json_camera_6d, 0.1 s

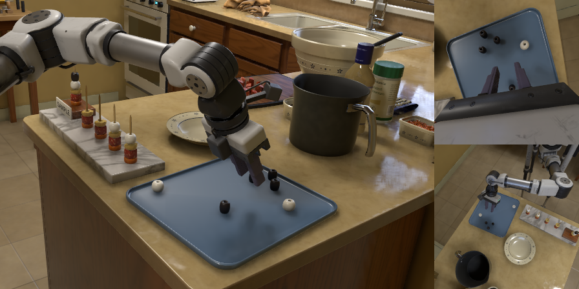R 58 50 865, 30 71 63, 60 37 -71, 33. Camera 466, 7 -91 -41
{"arm": {"position": [0.058, 0.050, 0.865], "rotation": [0.737, -0.596, 0.317, 0.603, 0.371, -0.706], "gripper": 0.033}}

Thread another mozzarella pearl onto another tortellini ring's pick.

{"arm": {"position": [0.103, 0.063, 0.867], "rotation": [0.737, -0.599, 0.313, 0.602, 0.369, -0.708], "gripper": 0.033}}
